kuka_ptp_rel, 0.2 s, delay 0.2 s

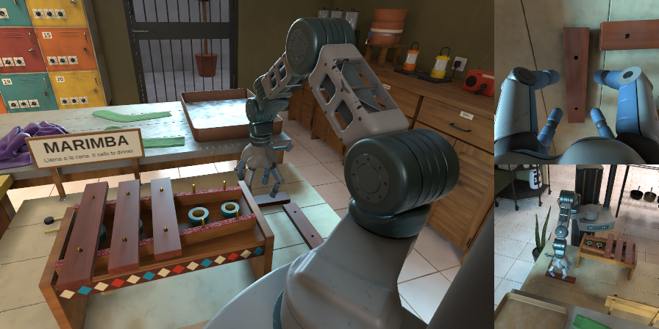R joints 78 -62 50 88 0 42 -127, 518 -285 783, -1 0 -100, -35 94 0, 83, tips 0 -51 158, 51 0 157, 0 51 157, -51 0 157. Torso joints 581. Base. Camera -37 239 1302, 66 -57 -49, -64 -77 2

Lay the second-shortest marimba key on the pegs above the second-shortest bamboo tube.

PTP_REL {A1 -0.19, A2 0.16, A3 0.88, A4 -0.17, A5 -0.01, A6 -0.69, A7 0.04}
GRIP(82.7)
